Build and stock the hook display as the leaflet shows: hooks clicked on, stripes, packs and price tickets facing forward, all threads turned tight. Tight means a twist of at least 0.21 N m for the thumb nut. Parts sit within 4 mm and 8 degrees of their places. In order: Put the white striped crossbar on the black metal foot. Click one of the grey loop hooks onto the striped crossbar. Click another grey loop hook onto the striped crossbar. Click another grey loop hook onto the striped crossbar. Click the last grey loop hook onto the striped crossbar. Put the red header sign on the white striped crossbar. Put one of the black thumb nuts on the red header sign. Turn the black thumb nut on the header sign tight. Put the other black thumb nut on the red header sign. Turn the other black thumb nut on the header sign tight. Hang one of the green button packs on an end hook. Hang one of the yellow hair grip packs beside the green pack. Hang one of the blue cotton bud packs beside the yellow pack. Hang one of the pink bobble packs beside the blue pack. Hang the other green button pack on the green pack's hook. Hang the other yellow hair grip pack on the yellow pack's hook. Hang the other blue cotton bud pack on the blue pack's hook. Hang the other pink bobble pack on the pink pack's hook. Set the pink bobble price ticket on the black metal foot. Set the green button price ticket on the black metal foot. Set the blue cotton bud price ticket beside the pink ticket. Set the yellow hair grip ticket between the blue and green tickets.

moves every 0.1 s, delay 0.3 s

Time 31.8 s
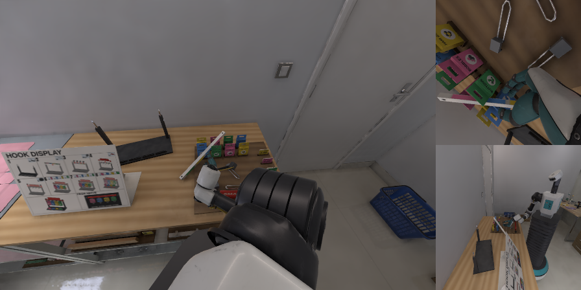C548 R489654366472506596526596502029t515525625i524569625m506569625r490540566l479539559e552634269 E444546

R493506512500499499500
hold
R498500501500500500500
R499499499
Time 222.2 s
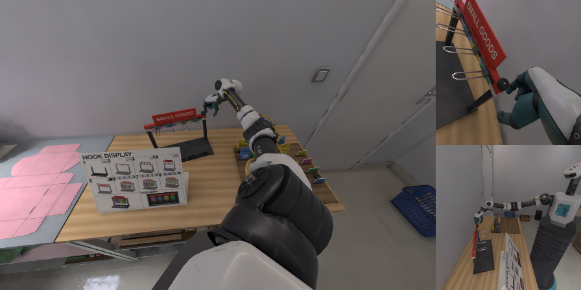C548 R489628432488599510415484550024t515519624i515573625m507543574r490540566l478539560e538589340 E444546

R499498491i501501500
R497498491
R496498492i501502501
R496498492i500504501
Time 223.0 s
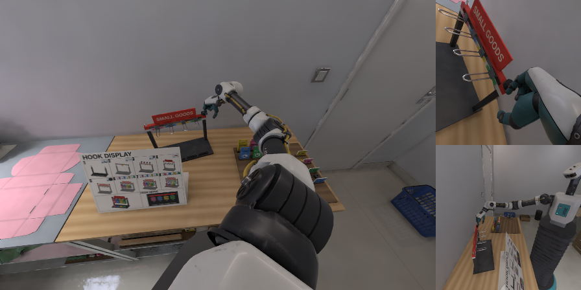C548 R488628427488599510415484550023t515519624i516571625m507543574r490540566l478539560e546589338 E444546

R492498497i500506501
R492499497i499507501
R492499498i499508501
R492499500i499509501
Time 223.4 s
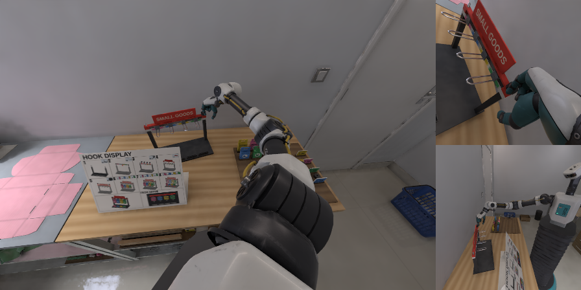C548 R486628426488599510415485550023t515519624i516571625m507543574r490540566l478539560e545589338 E444546

R493498502i499510501
R493498502
R493498502i498509500
R494498503i498507500
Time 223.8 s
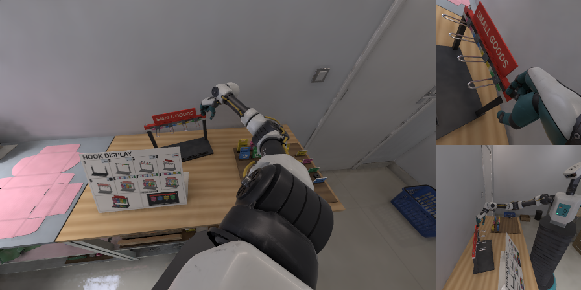C548 R483628426488599509415484550024t515519624i516573625m507543574r490540566l478539560e543591338 E444546

R496498505i498505500
R497498505i498503500
R497498504i498501500
R497498504i498499500
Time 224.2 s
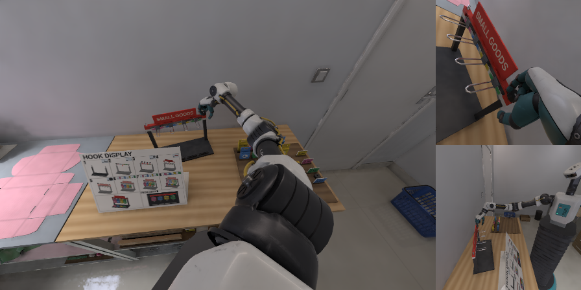C548 R481628428488599509415484550027t515519624i515579626m507543574r490540566l478539560e539592339 E444546

R498498504i499498500
R500497504i500496499
R501497503i501495499
R501498503
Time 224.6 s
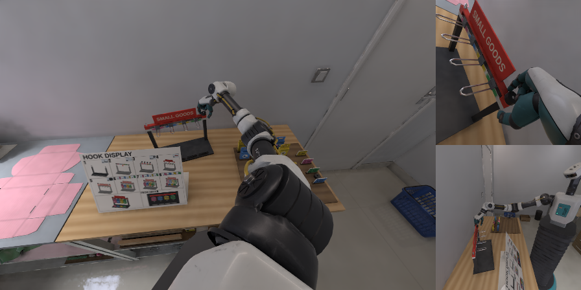C548 R480628430488599510415484550028t515519624i513580626m507543574r490540566l478539560e534592340 E444546

R501498503i501496500
R501498502i501496500
Ri501496500
Ri501496500
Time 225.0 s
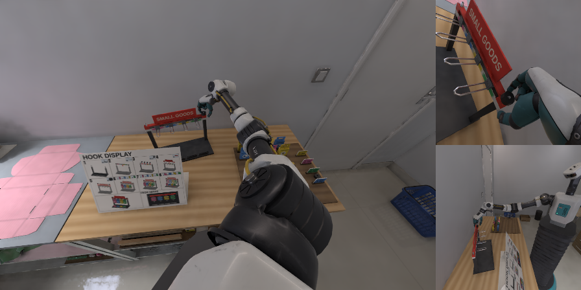C548 R480628432487599510415484550026t515519624i514576625m507543574r490540566l478539560e530591341 E444546

R501498498
hold
R500498498502498497500
R496497499505495492500
R493497499508492487500i499496500
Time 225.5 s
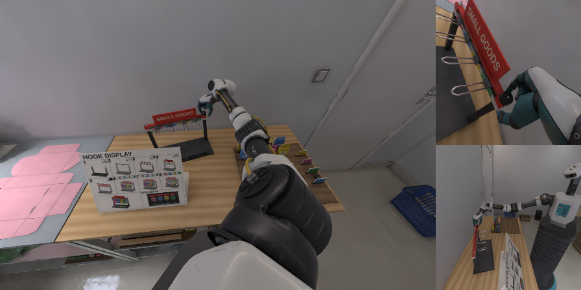C548 R481628433488599510415484550025t515519624i516575626m507543574r490540566l478539560e529591341 E444546

R493497498510489483500
R494497497509490485500i499501500
R497497497505495492500i500502500
R500497498i500503500
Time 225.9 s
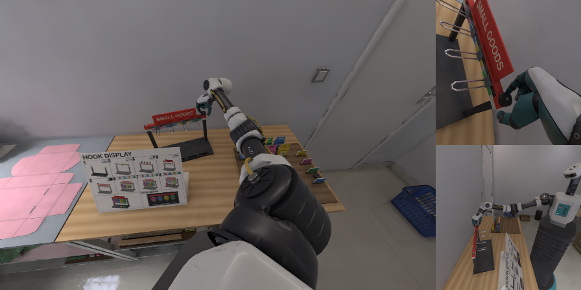C548 R479628434503598519408495539023t515519624i515572626m507543574r490540566l478539560e523592341 E444546

hold
hold
hold
Rt500505500i500495500
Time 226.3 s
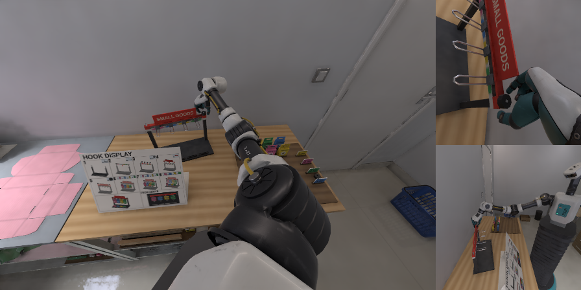C548 R479627434509597524406500534025t515519624i515574626m507543574r490540566l478539560e521592341 E444546

Rt500512500i500487500
hold
R500498498500502500500t501504500i501495499
R500498498500508500500t502516495i503484494m500500498r500500498l501501498
R500498498501514500500t503530488i505471487m500500497r500500497
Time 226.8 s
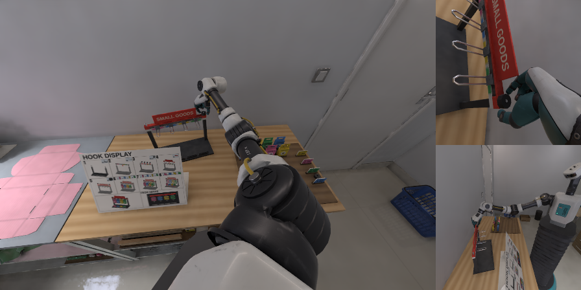C548 R478627434509597524406500534014t515526624i515567626m507543574r490540566l478539560e520592341 E444546

R500498498501518500500t505537483i507464482l501501497
R499498498500519500500t505537483m500500497r500500497
R499498498500519500500t507537483i504464481m500500497r500500497l500500498
R499497498500519500500m500500497l500500498
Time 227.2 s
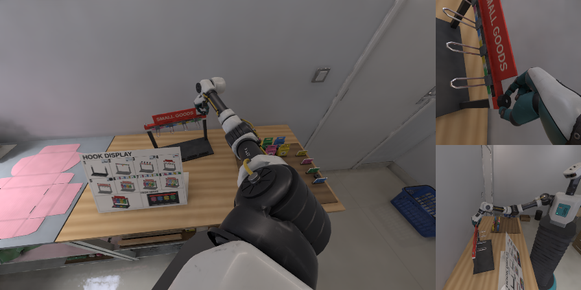C548 R478628434512597523412500547011t514528624i518565625m507543572r490540564l479540558e521596339 E444546

R500497499500519500500i507464482m500500497r500500497l500500498
R499497499500519499500
R499497498500519499500t507536484i506465483m500500497r500501497l500501498
R499497498501519500500
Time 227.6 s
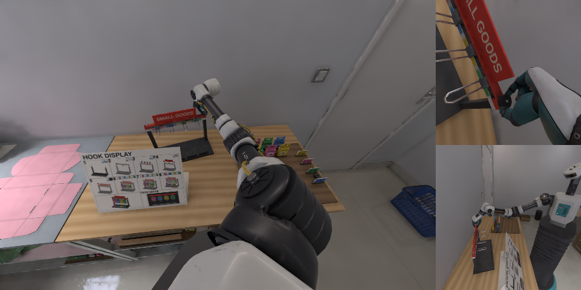C548 R478628434518597518428500570010t514529624i516564625m507543568r490540561l479540555e518599337 E444546

R499497499501519500500t507535485i506466484m500500497r500501498l500501498
R499497499500519500500
R499497499500519500500t507534485i505467485m500501498r500501498l500501498
R500497499500520499500
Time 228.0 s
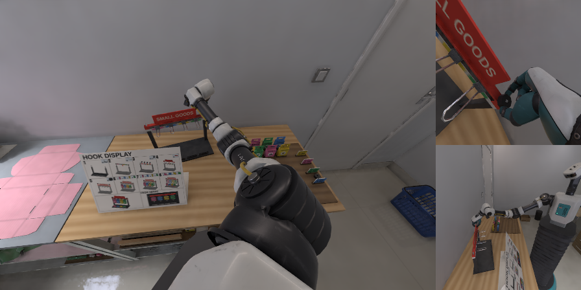C548 R478628434522597513451500587010t513529624i516564625m507544565r490541558l478541553e511600336 E444546

R500497499500519499500t508533486i506469486m500501499r500501499
R500498499500519500500t508532486r500502499
R500498499500520500500t508532487
R500497499500519500500i506470487
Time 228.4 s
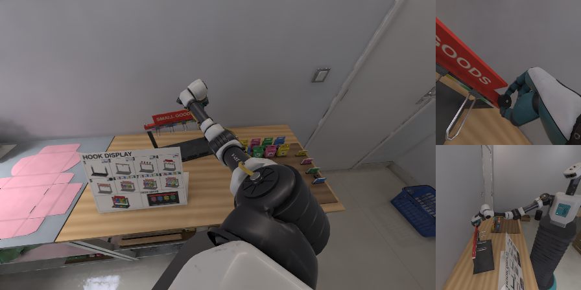C548 R478628434525597506477500597011t513528624i516564625m507544563r490542556l478542551e502598336 E444546

R500497499500519499500
R500497499500518499500
R501497498500512500500t510531487i505472488
hold
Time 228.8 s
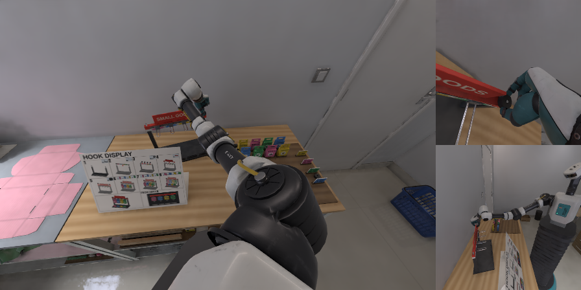C548 R478628434525597498504501600011t512528624i515564625m507545563r490543556l478542551e493591336 E444546

hold
Rt510533486i503471487
Rt508526490i502476490
Rt503509498i500491498
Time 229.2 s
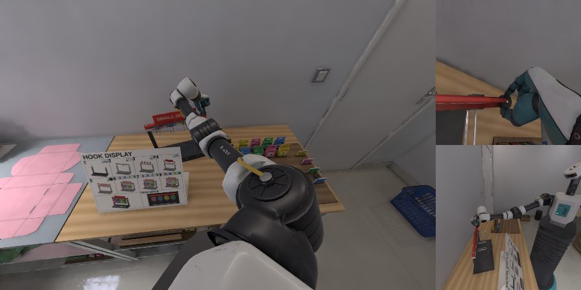C548 R479628434525597495518501598011t512528624i518564625m507545563r490543556l478542551e490587337 E444546

R499497498500500500500t500499500i500501500
Rt499497500i499504500
Rt500496500i500505500
R500498497t502492500i498509500m500499505r500498504l500498504
Rt503493500i497505500m500498507l500499503
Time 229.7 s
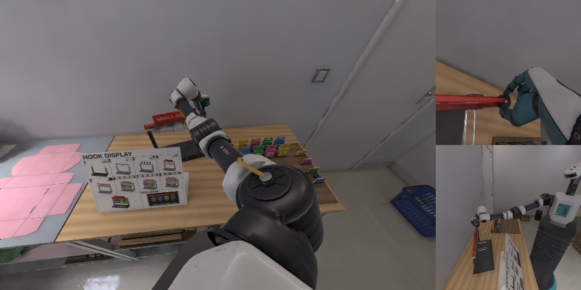C548 R478627434525597495518500598014t512526624i518565625m507545563r490543556l478542551e490587337 E444546

Rt502497500i497503500m500498508r500498507l501498506
R502498498500499500500m499500506
R502498497500493500500m499501505r500500503l500500503
R501498497501487500500t500501500r500500502l500500502
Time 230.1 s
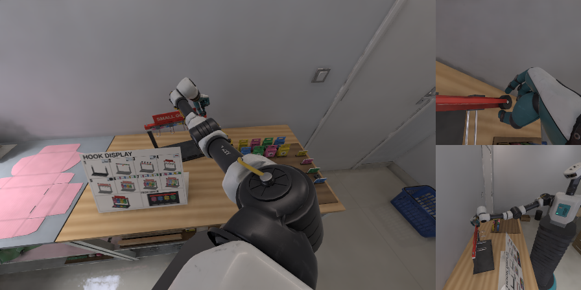C548 R478628434525597495518501598024t514519624i516573625m507543568r490541559l478540554e490587337 E444546

R501498497501480500500r500500502l500500502
R501498497500475500500r500499503l501499502
R501497496500472500500
R500497496500472500500
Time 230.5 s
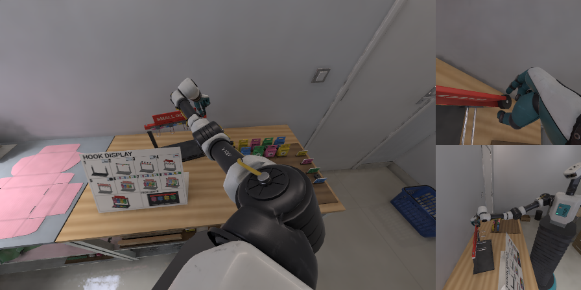C548 R478628434526597499505500600024t515520624i516573625m506543574r490541563l478540558e496594336 E444546

R500498497500471500500
R501498497500471501500
R501498497500471501500
R501497497500471501500
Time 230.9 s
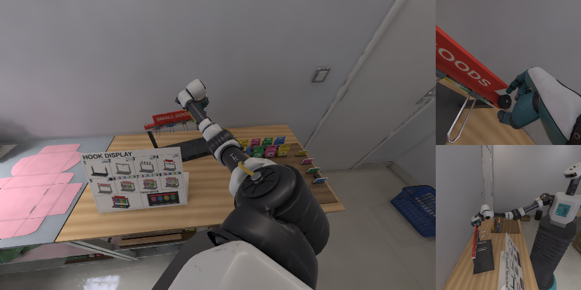C548 R478627434525596509465500594023t515520624i516573625m506544574r490540566l479539559e508600336 E444546

R501497498500471501500
R502497498500472501500
R502498498500475500500
R501498498500479500500
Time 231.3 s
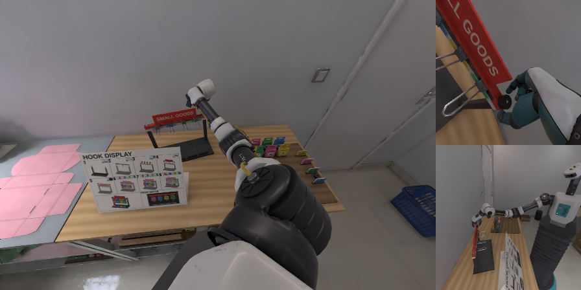C548 R478627434519596519429500570023t515520624i516573625m506544574r490540566l479539559e518598338 E444546

R500498498500483501500
R501498497500487501500
hold
R501498498500498500500
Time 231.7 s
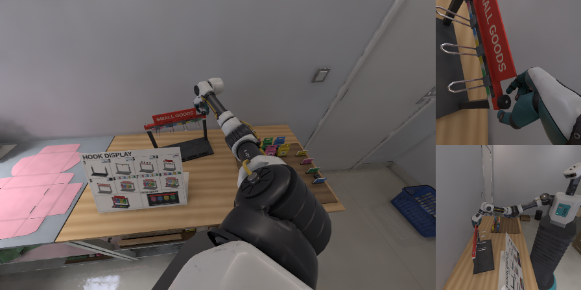C548 R478627434511596524409500542023t515520624i516573625m506544574r490540566l479539559e521594340 E444546

hold
hold
Rt500506500i499494500
Rt501512500i500489500
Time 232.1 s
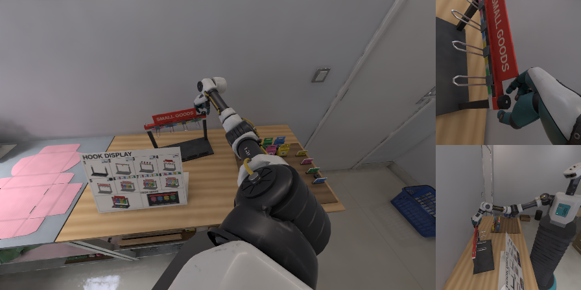C548 R478627434508597525406499534023t515520624i516573625m506544574r490540566l479539559e521593341 E444546

Rt501509500i500492500
R500497498500502500500t501508498i501492498m500500499r500500499l500500499
R499498498500508500500t502521493i503481492m500500497r500500497l500500498
R498498498500515500500t504534485i506468484l501500497
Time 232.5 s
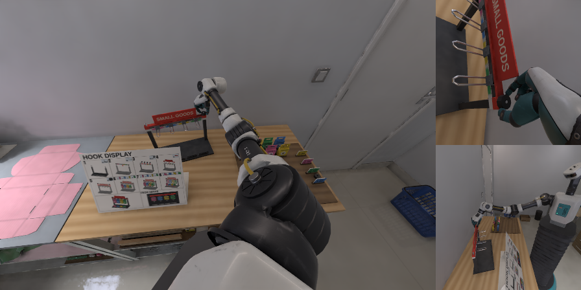C548 R478627434509597525406500534015t515525625i515566626m506544574r490540566l479539559e521593341 E444546

R499497498500518500500t505537484i506467484m500500497r500500497
R499497498500519500500t505539483i506466484m500500497r500500497l501501497
R499496498501519500500t506539483m500500497
R499496498501519500500t508539483i506467484m500500497r500500497l500500498
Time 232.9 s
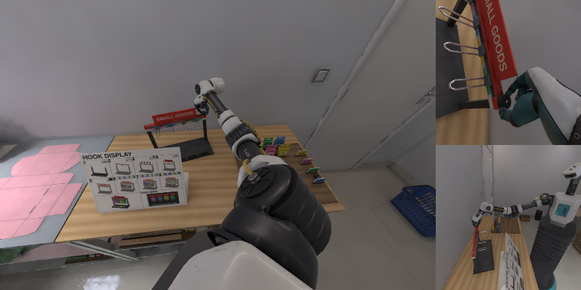C548 R478628434513597522414500550012t513527624i515563624m506544571r491540563l479539557e521596339 E444546

R499497499500519500500t510539483m500500497r500500497l500500498
R500496498500519499500
R500496498500520499500t514538483i505471485m500500497r499501497l500501498
R501496499500519499500t516537484i504472486m500500497
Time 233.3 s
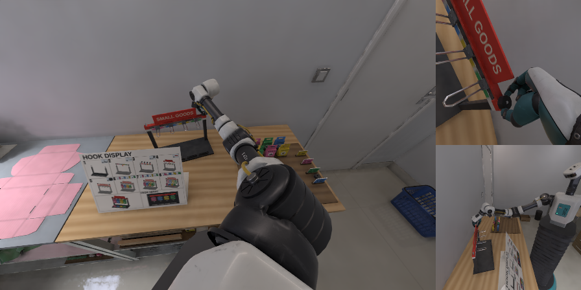C548 R478628434518597518431499572011t508526624i517561624m506544567r491540560l479539554e517599337 E444546

R501496498500515499500t518536485i504474488
R501496498501510499500m500501498r500501499l500501499
R501496497500507499500t519537484
R501497497500497500500t519536485i504475489r500502499
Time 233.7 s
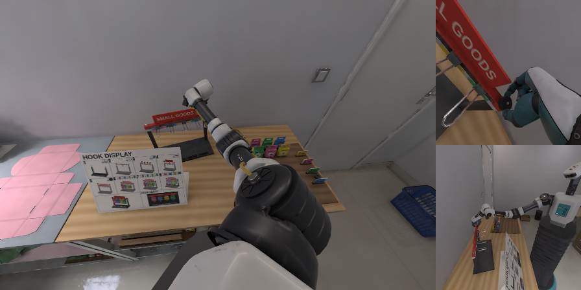C548 R478628434522597513451500587010t506527623i517561624m506544564r490541557l479540552e512600336 E444546

Rt520537484l500501499
hold
R501498498
hold
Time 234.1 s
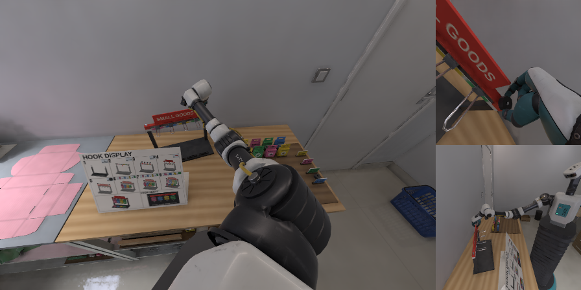C548 R478628434522597513450499587012t508527624i516562624m506545563r490542556l478541551e512600336 E444546

Rt510520495i502487496
Rt499500500i500499500
Rt500498500i500502500
Rt501496500i500504500
Rt503490499i499511500m500500502r500499502l500499501
Rt505490500i499515501m500497504r500497503l501497503
